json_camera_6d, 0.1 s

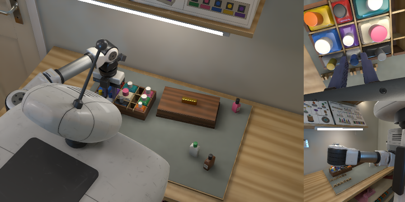R -163 -27 1652, -1 66 75, 93 28 -23, 25. Base. Camera 1303, 1 -66 -75
{"arm": {"position": [-0.163, -0.027, 1.652], "rotation": [0.369, -0.691, 0.621, 0.930, 0.284, -0.235], "gripper": 0.025}, "base": [0.000, 0.000, 0.000]}

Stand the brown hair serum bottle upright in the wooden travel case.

{"arm": {"position": [-0.159, -0.036, 1.638], "rotation": [0.389, -0.685, 0.616, 0.921, 0.300, -0.248], "gripper": 0.025}, "base": [0.000, 0.000, 0.000]}
